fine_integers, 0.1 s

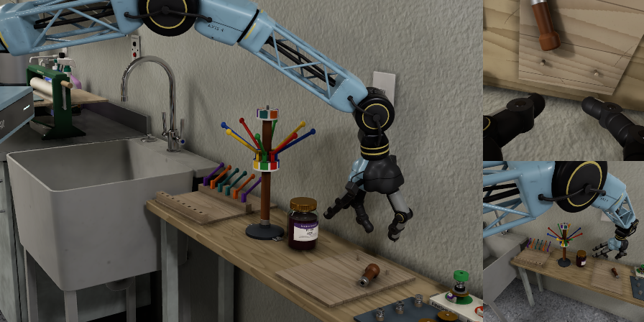R 992 -85 106, 17 12 -98, -61 79 -1, 43, tips 0 -34 176, 30 125 157, 0 32 178, -30 124 157. Camera 579 -1423 612, 7 96 -25, 100 -7 1
99169,-8480,10594,-9570,27834,895,4308,0,-3423,17569,3035,12471,15703,0,3214,17809,-3034,12424,15707

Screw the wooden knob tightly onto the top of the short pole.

96045,-10739,10312,-11662,28061,517,4053,0,-3265,17569,3034,12497,15680,0,3120,17810,-3034,12524,15706
